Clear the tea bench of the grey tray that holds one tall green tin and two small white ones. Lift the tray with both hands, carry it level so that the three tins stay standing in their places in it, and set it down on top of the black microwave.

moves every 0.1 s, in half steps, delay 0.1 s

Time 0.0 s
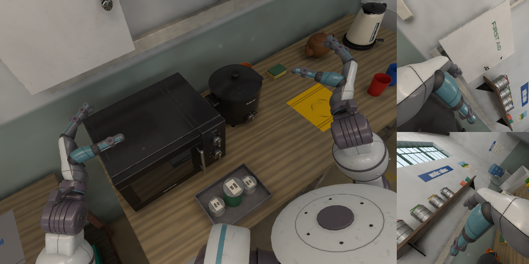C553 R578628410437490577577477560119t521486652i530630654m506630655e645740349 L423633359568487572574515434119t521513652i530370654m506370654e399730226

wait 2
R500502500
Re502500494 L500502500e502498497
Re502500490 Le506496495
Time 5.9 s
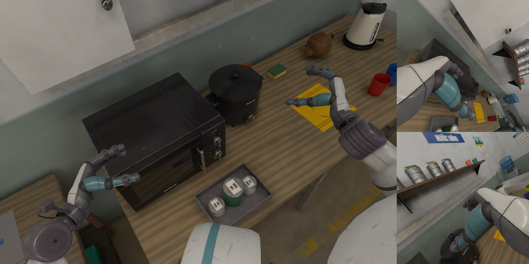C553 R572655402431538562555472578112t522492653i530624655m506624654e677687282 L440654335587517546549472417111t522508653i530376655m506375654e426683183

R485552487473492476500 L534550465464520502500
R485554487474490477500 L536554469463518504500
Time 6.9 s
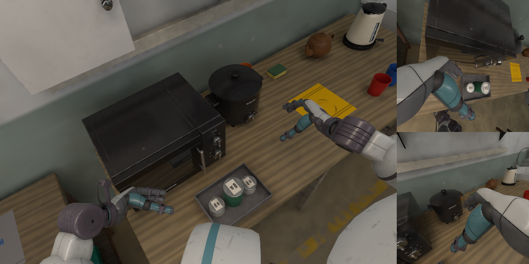C553 R565688394440577522525492596112t522492653i530624655m506624654e683672291 L459693324589546503537432436112t522508653i530376655m506375654e410670190

R486562488495468489500 L532602517492508529500
R489558488498468489500 L526598518501506530500
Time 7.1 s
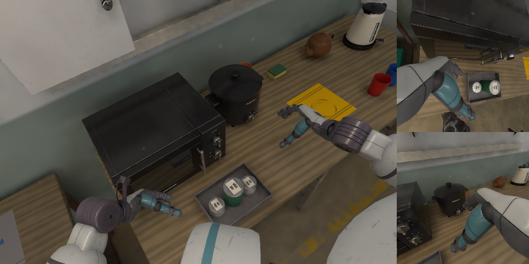C553 R563697391442581511510493599112t522492653i530624655m506624654e684670291 L463708326583556497543434439112t522508653i530376655m506376654e403670198

R488554486500468490500 L522594520510504531500
R488556486501468491500e504480512 L517582517519504533500
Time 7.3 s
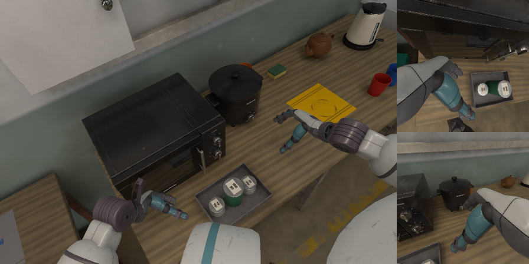C553 R562703390445583504498493600112t522492653i530624655m506624654e685669292 L465718328576565497548440436112t522508653i530376655m506376654e403672201

R486556488502468490500 L514570512524504532500
R486556488504468488500 L513558506528504529500
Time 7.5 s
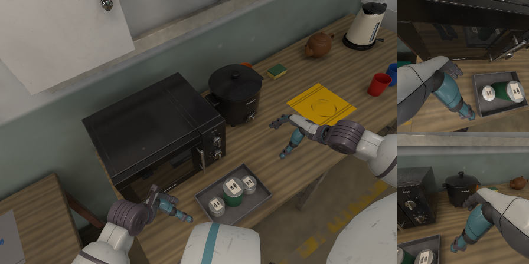C553 R561710388448585499486493599112t522492653i530624655m506624654e685666294 L467727329568573501553452430112t522508653i530376655m506376654e406675200

R484558484504468488500 L510550502529506528500
R484560484502468487500 L508538496532506527500
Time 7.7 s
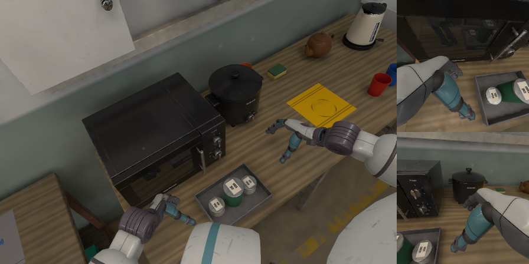C553 R559716386452588494474492596112t522492653i530624655m506624654e684665296 L467733330561579507555465425112t522508653i530376655m506376654e411679196

R483564486502470487500 L507530493533504526500
R483564486501472484500e480490532 L505522489531504522500
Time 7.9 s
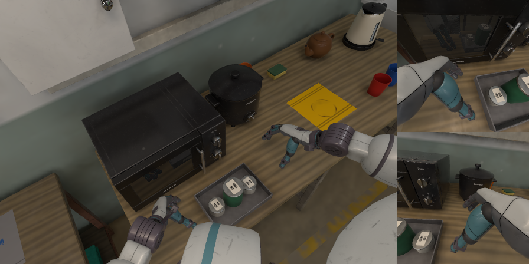C553 R558723385458590490463493593112t522492653i530624655m506624654e683664299 L468736330553583515556479420112t522508653i530376655m506376654e419681190

R483564483500476483500e477492533 L505516486528504519500
R486548488498484486500 L504508488523504516500
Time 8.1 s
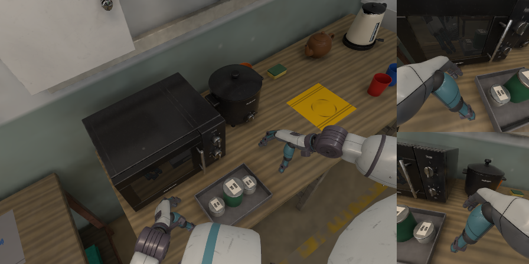C553 R556730383465593486454496589112t522492653i530624655m506624654e680663302 L468738329547585523556492417112t522508653i530376655m506376654e426683183

R490536490497490491500 L502506490515502510500
R498516496499496494500 L502502494
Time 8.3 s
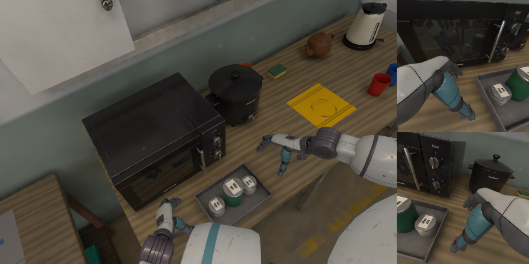C553 R556733382468593484451498587112t522492653i530624655m506624654e679664303 L468739328544586527555498416112t522508653i530376655m506376654e429683181

R498504499 L501500498502500501500
hold
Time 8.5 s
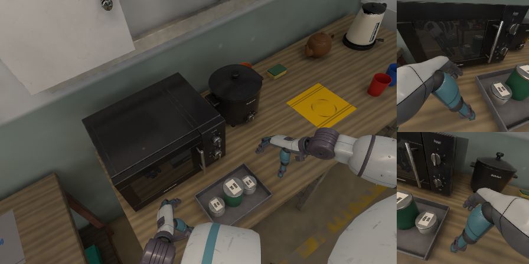C553 R555735381470594484450499587112t522492653i530624655m506624654e678664304 L469739327543586528555500416112t522508653i530376655m506376654e432683178

hold
R498514496 L508512499498498503500
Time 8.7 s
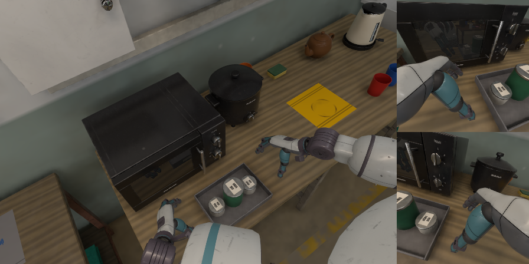C553 R555735381470594484450499587112t522492653i530624655m506624654e678664304 L468739327543586528555500416112t522508653i530376655m506376654e432683178

R495530489498500499500 L521524495495496507500
R491544482 L533532494492494511500e554544503
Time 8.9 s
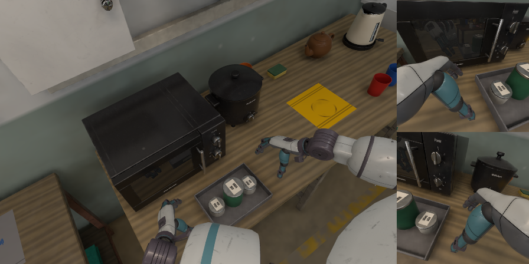C553 R555738380470594483450500587112t522492653i530624655m506624654e677666304 L470741327541587527556500417112t522508653i530376655m506376654e436686178

R486546478 L543534498490494515500
R476546471 L549532507489494516500
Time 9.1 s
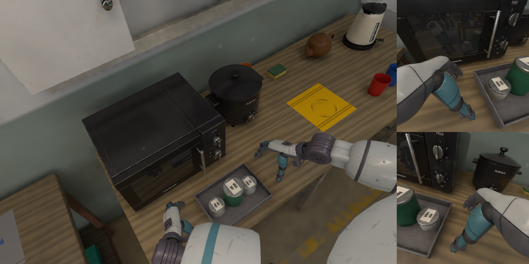C553 R553743377470594482450500587112t522492653i530624655m506624654e676669303 L475745326535590525558500418112t522508653i530376655m506376654e442692179

R469532471 L552524517490494515500
R468522473 L543514518493496510500e537548538
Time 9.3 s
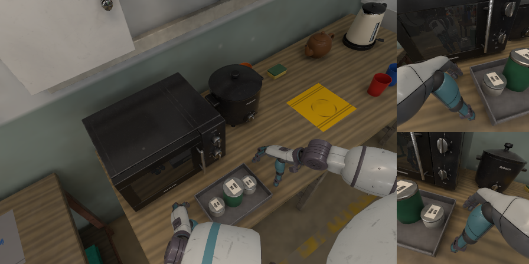C553 R550747374470594483450500587112t522492653i530624655m506624654e675673302 L480748328530593522560500420112t522508653i530376655m506376654e451699182

R470512479 L533506516497498505500e509528533
R476504486 L522502513e493516527
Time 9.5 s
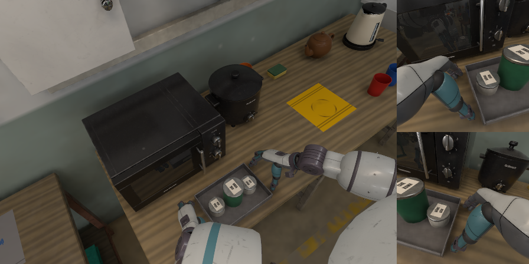C553 R547748372470594483450500587112t522492653i530624655m506624654e673675302 L483749330527594522560501420112t522508653i530376655m506376654e452702185

R480504486 L519504511e491512523
R484500489 L516500511e491510520
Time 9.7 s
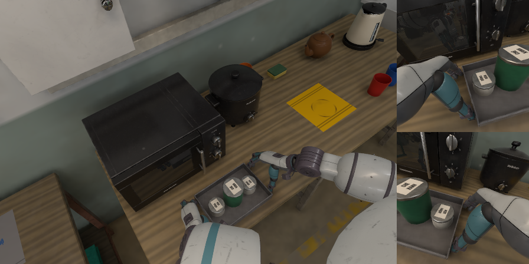C553 R545748371471594483450500587112t519492653i529624655m506624654e672676302 L485749331527594521561500420112t519508653i529376655m506376654e451703188

R483500486 L516500511
R482500487500500500500t505500501 L516502511
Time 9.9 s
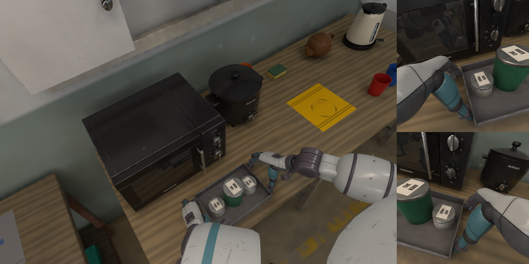C553 R545748371471594483450500587112t517492653i527624654m506624654e672676302 L486749331527594521561500420112t516508653i527376654m506376654e451704188

R480502486t507499501 L515502510t508501501
Rt510499501 L513502509t511501501
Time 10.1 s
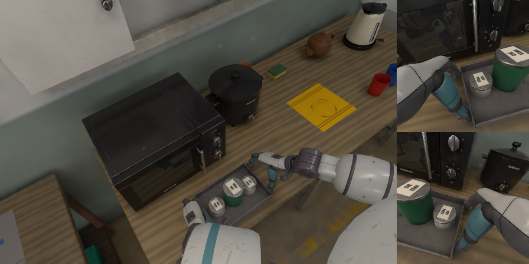C553 R544748370471594483451500587112t513492653i525624654m506624654e671677302 L486749332527594521561500421112t513508652i525376654m506376654e451705189

Rt513499501 Lt513501501
Rt515499501 Lt515501501i506500500
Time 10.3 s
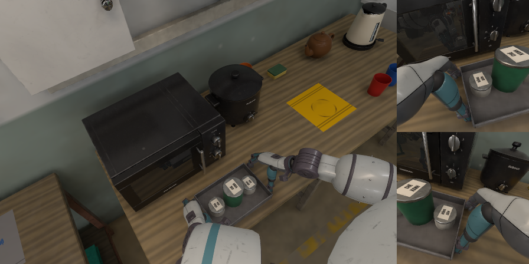C553 R544748370471594483451501587112t513492653i525625654m506624654e671677302 L486749332527594521561500421112t513508652i524376654m506376654e451705190

Rt516499501i506499501 Lt516501501i507501500
R485502490t518499501i507499501 L513502509t518501501i508501501
R487494491t519499501 L516494511501502498500t519501501
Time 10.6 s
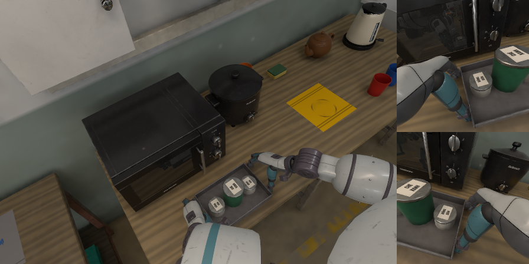C553 R544748370472594483451500587112t514493653i525625654m506624654e671677302 L486749332527594520561500421112t514508653i525376654m506376654e451705190

R491486491499502502500t520499500i508499500e502494501 L522484518501504498500t520501501i509501501
R507474493498506503500t521499500 L533474530502508497500t521501501i510501501
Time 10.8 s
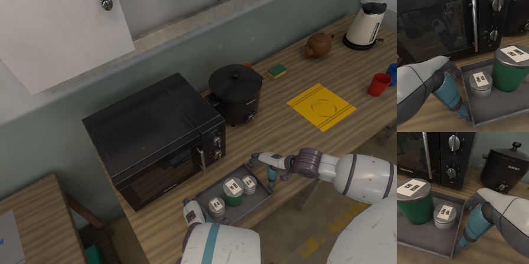C553 R545747371472595484451501587112t515493653i525625654m506624654e672676302 L487748332527594520560500420111t514507653i525375654m506376654e451706191

R525470493498512503500t522499500i509498500 L545468541502514497500t523501501
R548476487498518503500t523499500i510498501 L562470551502520497500t523502500i511502501
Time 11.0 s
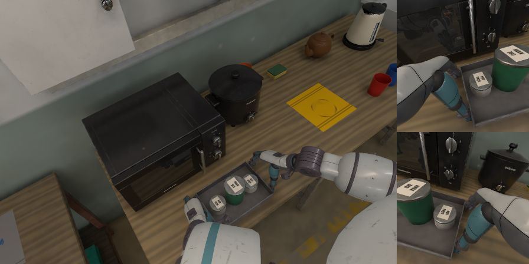C553 R549744372471595484454501589112t516492652i526625654m506624654e676674300 L489746335527594519558500418111t515507653i526375654m506376654e449708196

R566478483499522504500t524499500 L577472554502524497500t524502500i511502501
R576478478499524504500t524499501i511498502e555490436 L592472554502526497500i512503501e492542595
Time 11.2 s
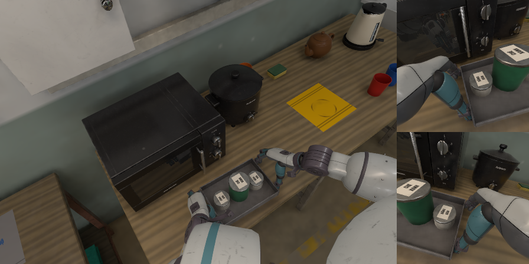C553 R557742372470595487461500592112t516492652i526625654m506624654e681673293 L494743339529594517552500414111t516507653i527375654m506376654e447711204

R580476476498524503500t525499501e555482436 L598470551502526497500t525502499e499542599
R577472473498524503500t526500500i512498501e551478433 L602466549502526497500t526502499i511503501e510542602
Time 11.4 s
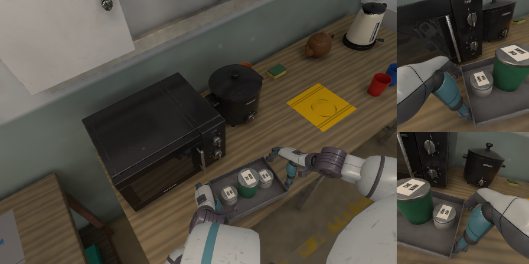C553 R568739371469595490470500595112t517492653i527624654m506624654e688670286 L502741344529595514544500410112t517507653i528375654m506376654e446715214

R572464474499524504500e549474434 L602460549501528496500i511503501
R568454476499524504500i512498501 L601450551502528494500t526501500
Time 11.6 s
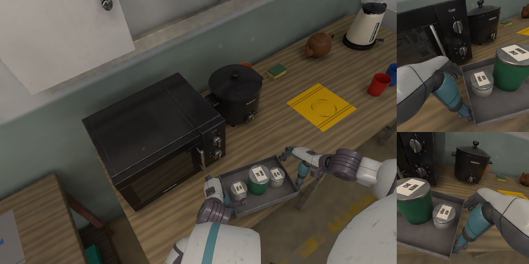C553 R579736370469595493479500598112t518492653i528624654m506624654e694666278 L510737349530595512535501406112t518508653i529376654m506376654e446719225

R559448478498524506500t527500500 L597442553500528493500t527501500
R547438484498524506500 L590434556499526494500
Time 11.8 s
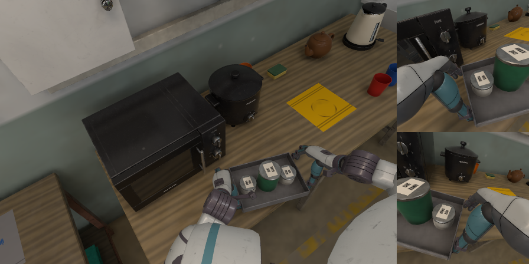C553 R586732369468595495486500599112t518491653i529624654m506624654e697664275 L516734353531595510528501404112t518508653i529376655m506376654e446720231

R535430492499522504500t527500500 L581428559499526494500t528501499
R520422499499520504500t528500499i511498500 L568420560500526493500
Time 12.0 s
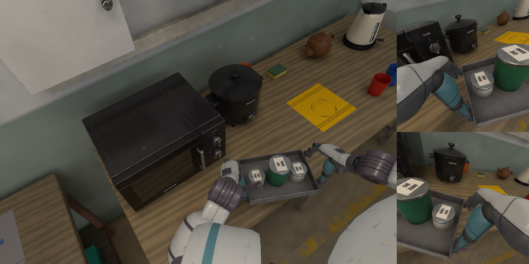C553 R595726368467595498495500600112t519492653i529624655m506624654e701660269 L524727358532595507519500402112t518508653i530376655m506376654e448723244

R507418505499520504500e510474502 L559416558500524493500t529501499
R490412510499518504500t528500499e503476519 L548412558499520494500t529500499
